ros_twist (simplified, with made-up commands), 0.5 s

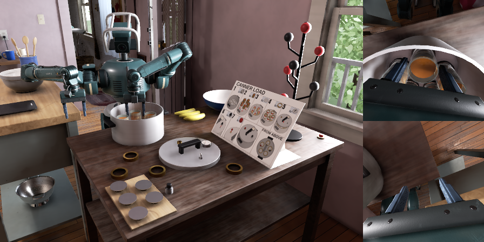R 393 -296 132, -1 0 -100, 7 -100 0, 72. L 353 1 86, -1 -1 -100, 18 98 -1, 72. Base. Camera 1773 -188 638, -88 28 -39, 30 95 0

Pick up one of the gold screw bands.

right_twist: {linear: {x: -0.099, y: 0.088, z: 0.110}, angular: {x: 0.01, y: 0.00, z: 1.55}}
right_gripper: {position: 0.072}
left_twist: {linear: {x: 0.019, y: 0.071, z: 0.178}, angular: {x: 0.00, y: 0.00, z: -0.75}}
left_gripper: {position: 0.072}
cmd_vel: {linear: {x: 0.000, y: 0.000}, angular: {z: 0.000}}
